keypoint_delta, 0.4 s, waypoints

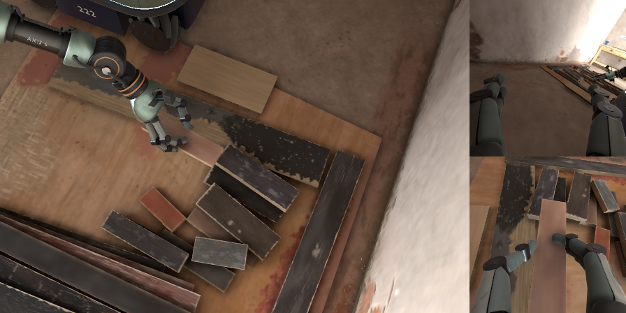R -83 984 402, 58 74 -35, -38 -14 -91, 32, tips 0 -25 145, 12 15 144, -12 34 147. L 237 908 1007, 22 7 -97, -92 -32 -23, 126, tips 0 75 145, 12 -74 147, -12 -74 147. Camera 1085, 3 94 33, 100 -3 0

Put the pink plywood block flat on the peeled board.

R498527567503496512524502534t500510497i500501500m500478495 L500500500500500500500500500
